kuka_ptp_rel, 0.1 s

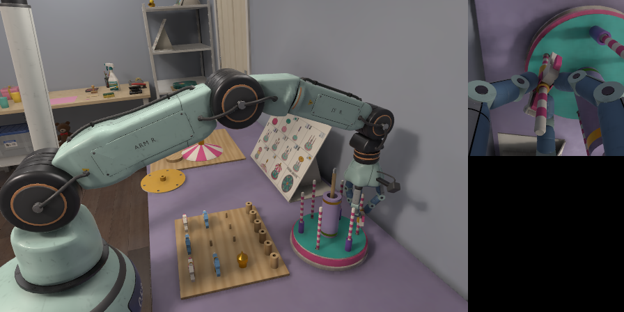R joints -1 60 47 1 66 -156, 683 9 125, 3 1 -100, -92 40 -2, 18, tips 0 -17 147, 14 9 146, -15 8 147. Torso joints 304. Base. Camera 186 -549 616, 24 87 -42, 96 -29 -5

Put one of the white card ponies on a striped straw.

PTP_REL {A1 0.01, A2 0.85, A3 -0.03, A4 0.01, A5 -0.81, A6 -0.03}
GRIP(15.8)
